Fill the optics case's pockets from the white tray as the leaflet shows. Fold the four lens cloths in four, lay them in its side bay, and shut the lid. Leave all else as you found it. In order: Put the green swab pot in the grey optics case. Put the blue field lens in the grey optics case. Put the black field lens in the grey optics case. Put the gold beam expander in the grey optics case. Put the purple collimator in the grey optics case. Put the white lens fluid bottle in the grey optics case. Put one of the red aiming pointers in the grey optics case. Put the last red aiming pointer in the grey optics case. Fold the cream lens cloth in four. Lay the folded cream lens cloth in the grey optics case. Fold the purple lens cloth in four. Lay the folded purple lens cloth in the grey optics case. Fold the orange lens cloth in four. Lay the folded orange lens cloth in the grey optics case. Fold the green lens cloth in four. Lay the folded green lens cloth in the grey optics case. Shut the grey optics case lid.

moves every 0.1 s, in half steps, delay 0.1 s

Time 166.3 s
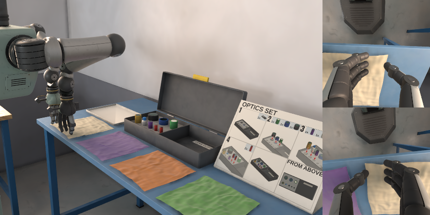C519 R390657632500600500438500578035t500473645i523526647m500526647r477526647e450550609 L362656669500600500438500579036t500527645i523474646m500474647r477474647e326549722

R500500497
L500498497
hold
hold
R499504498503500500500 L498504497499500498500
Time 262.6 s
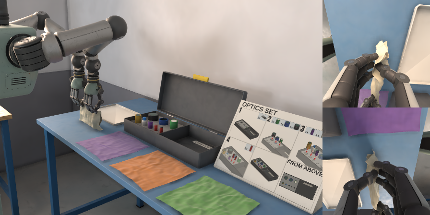C519 R417639656500600500424500435000t500495643i523503644m500512647r477503645e452532601 L393639683500600500576500565000t500507643i523496644m500489647r477497645e336533716

R478518482502500496500 L481516482503500498500
R478516482504500495500 L478518482504500495500
R478516482504500495500 L478516482505500494500
R480516480506500495500 L478516482505500494500
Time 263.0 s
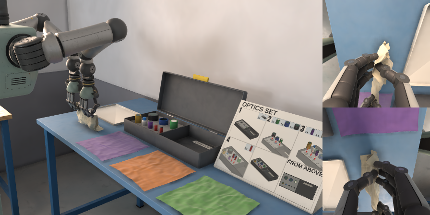C519 R413643653503600502424504435000t500495643i523503644m500512647r477503645e452533602 L389643680503600502576497565000t500507643i523496644m500489647r477497645e335535717

R480518480506500495500 L480516480505500494500
R480518480505500494500 L480516480505500494500
R480516480505500494500e488508517 L480516480505500494500
R478516482505500494500e488506517 L478518482505500494500
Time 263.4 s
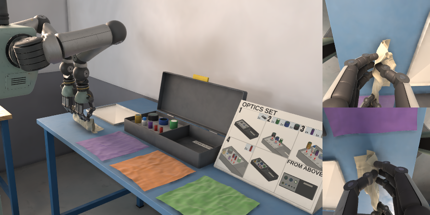C519 R408647648508599507424510436000t500495643i523503644m500512647r477503645e451536605 L384647676508599506576490564000t500507643i523496644m500489647r477497645e335538717

R478518482507500492500e488508517 L478518482507500492500
R480518480507500492500 L480518480507500492500e512510496
R480518480507500492500 L480516480507500492500
R481518482507500492500 L481516482507500492500
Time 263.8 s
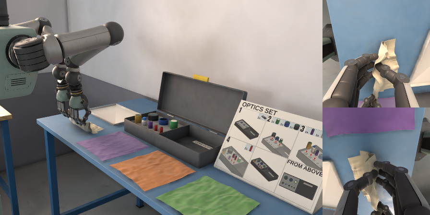C519 R405651645513599511425517436000t500495643i523503644m500512647r477503645e448538609 L380651673513599511575483564000t500507643i523496644m500489647r477497645e337540717

R480518480507500492500 L480518480505500494500
R480516480507500492500 L480518480507500492500
R478516482507500492500 L478516482508500491500
R478516482507500492500 L480516480508500491500
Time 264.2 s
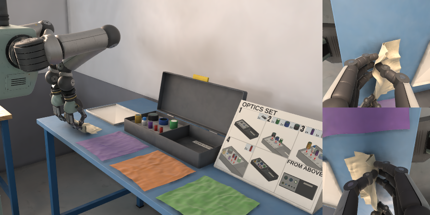C519 R400656641519597516426525438000t500495643i523503644m500512647r477503645e442542616 L376655669520597516574474562000t500507643i523496644m500489647r477497645e342545715

R478516479508500491500 L478516479507500492500
R478516479507500492500 L478514479507500492500
R478514482505500494500 L477514480506500495500
R483510485504500495500 L482510483505500496500
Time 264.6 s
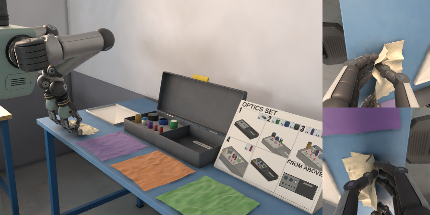C519 R395659638525595521428533439000t500495643i523503644m500512647r477503645e434547623 L371659665525595521572467561000t500507643i523496644m500489647r477497645e349551711

R489506489 L489506489
R494502492502500499500 L494502492502500499500
hold
hold
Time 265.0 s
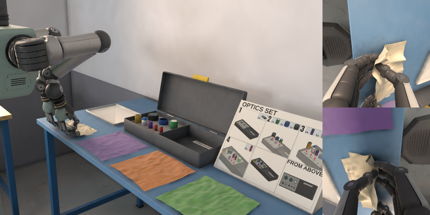C519 R394660636526594522428534439000t500495643i523503644m500512647r477503645e432548625 L370660664526594522572466561000t500507643i523496644m500489647r477497645e352552710

hold
hold
Le481520515
Le469538522
R498500497r500500499 Li500501500e474534515
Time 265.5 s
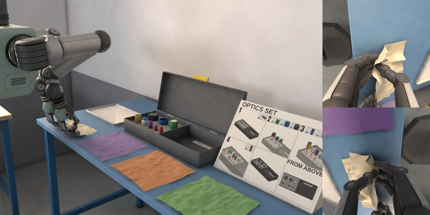C519 R394660636526594522428534439000t500495643i523503644m500512647r477503645e432548625 L370660664526594522572466561000t500507643i523496644m500489647r477497645e350554711

Rt500502499i500502501m500494498r500502500 L496498498t500497499i500499501m500505498r500498501e491508505
R496496495t500496501i500506502m500497499r500506501 L496496495t500503501i500495502m500502499r500494502
Rt500492502i500508502m500500499r500508502 Lt500506502i500493502m500499500r500492502e492510506
Rt500492502i500506502 Lt500507502e479530512
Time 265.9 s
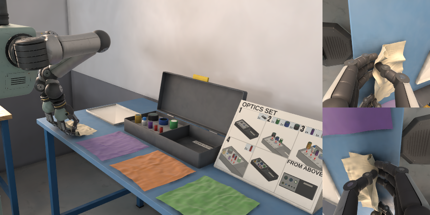C519 R393660636526594522428534439001t500492643i523508645m500510647r477508646e431548625 L369660664526594522572466561001t500509644i523492646m500490647r477492646e348559712

Rt500494502m500501500 Lt500505502i500497501m500499500r500497501e474534512
R499498498t500494501i500505501m500504500r500505500 L496498498t500505501i500496500m500496500r500496500
R498498497t500497500i500502500m500502500r500502500 L496498495t500501500i500499500m500499500r500499500
R495496494498500501500t500495500i500505500m500505500r500505500 L497496492498500501500t500504500i500496500m500496500r500496500
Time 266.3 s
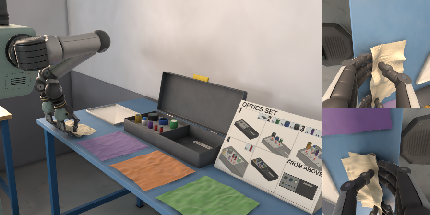C519 R393660636526594522428534439010t500485645i523513647m500513646r477513646e431548625 L369660664526594522572466561009t500514645i523488647m500487647r477488647e345563713

R494496492497500502500t500498500i500502500m500501500r500501500 L497496492t500501500i500499500m500499500r500499500e500488503
R494498492496500505500t500496500i500505500m500504500r500504500 L494496492496500505500t500504500i500496500m500496500r500496500e503476500
R491498489495500506500t500498500i500502500m500502500r500502500 L489496489495500506500t500501500i500499500m500499500r500499500e500478503
R486498485493500508500t500495500i500505500m500505500r500505500 L487498487493500508500t500504500i500496500m500496500r500496500e494482505
